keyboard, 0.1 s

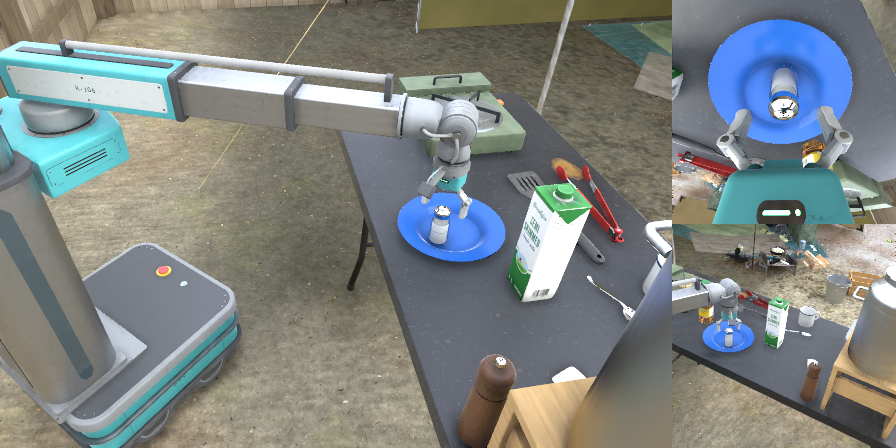R 221 631 800, 0 100 0, -81 0 58, 70. Camera 719, 0 64 77, 100 0 0

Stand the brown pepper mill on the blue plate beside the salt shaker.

> r9
